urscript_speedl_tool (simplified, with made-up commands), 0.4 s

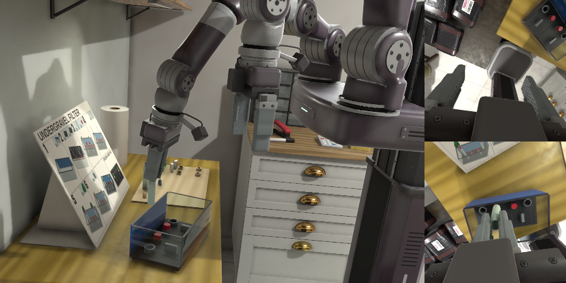R -102 338 879, -17 98 5, 30 0 95, 15. L 83 186 709, 1 100 1, -27 0 96, 94. Base. Camera 519, 3 28 96, 100 -9 0

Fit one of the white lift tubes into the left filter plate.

right: speedl(in_tool([-0.056, -0.090, 0.039, 0.00, 0.00, 0.00]), a=5)
right: rq_move(254)
left: speedl(in_tool([0.000, 0.000, 0.000, 0.00, 0.00, 0.00]), a=5)
left: rq_move(0)
set_base([0.000, 0.000, 0.000])
